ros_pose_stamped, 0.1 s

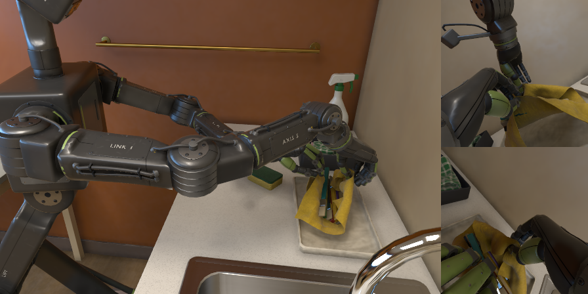R 743 -150 1039, 9 9 -99, 99 13 10, 0, tips 16 45 122, 22 58 125, 4 55 124, -12 52 122, -27 55 109. L 665 -124 1038, 74 -30 -61, -57 23 -79, 0, tips 16 -45 122, 22 -58 125, 4 -54 124, -13 -52 122, -27 -53 109. Base. Camera 341 -809 1483, 10 88 -46, 99 -11 0
right_pose: {position: {x: 0.7432, y: -0.1495, z: 1.0390}, orientation: {x: 0.657, y: 0.751, z: 0.064, w: 0.006}}
right_gripper: {position: 0.0000}
right_thumb: {thumb_x: 0.0163, thumb_y: 0.0455, thumb_z: 0.1218}
right_index: {index_x: 0.0216, index_y: 0.0578, index_z: 0.1254}
right_middle: {middle_x: 0.0042, middle_y: 0.0550, middle_z: 0.1239}
right_ring: {ring_x: -0.0124, ring_y: 0.0523, ring_z: 0.1218}
right_little: {little_x: -0.0271, little_y: 0.0545, little_z: 0.1091}
left_pose: {position: {x: 0.6654, y: -0.1242, z: 1.0380}, orientation: {x: -0.503, y: 0.743, z: -0.366, w: 0.248}}
left_gripper: {position: 0.0000}
left_thumb: {thumb_x: 0.0165, thumb_y: -0.0455, thumb_z: 0.1216}
left_index: {index_x: 0.0220, index_y: -0.0576, index_z: 0.1254}
left_middle: {middle_x: 0.0040, middle_y: -0.0544, middle_z: 0.1238}
left_ring: {ring_x: -0.0127, ring_y: -0.0518, ring_z: 0.1219}
left_little: {little_x: -0.0273, little_y: -0.0534, little_z: 0.1092}
base: {forward: 0.0000, left: 0.0000, turn_left: 0.000}

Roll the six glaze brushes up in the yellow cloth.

right_pose: {position: {x: 0.7412, y: -0.1483, z: 1.0407}, orientation: {x: 0.657, y: 0.751, z: 0.063, w: 0.004}}
right_gripper: {position: 0.0002}
right_thumb: {thumb_x: 0.0180, thumb_y: 0.0625, thumb_z: 0.1133}
right_index: {index_x: 0.0201, index_y: 0.0445, index_z: 0.1200}
right_middle: {middle_x: 0.0040, middle_y: 0.0525, middle_z: 0.1223}
right_ring: {ring_x: -0.0124, ring_y: 0.0527, ring_z: 0.1218}
right_little: {little_x: -0.0270, little_y: 0.0545, little_z: 0.1091}
left_pose: {position: {x: 0.6643, y: -0.1239, z: 1.0397}, orientation: {x: -0.503, y: 0.743, z: -0.366, w: 0.248}}
left_thumb: {thumb_x: 0.0172, thumb_y: -0.0594, thumb_z: 0.1150}
left_index: {index_x: 0.0198, index_y: -0.0463, index_z: 0.1209}
left_middle: {middle_x: 0.0045, middle_y: -0.0515, middle_z: 0.1226}
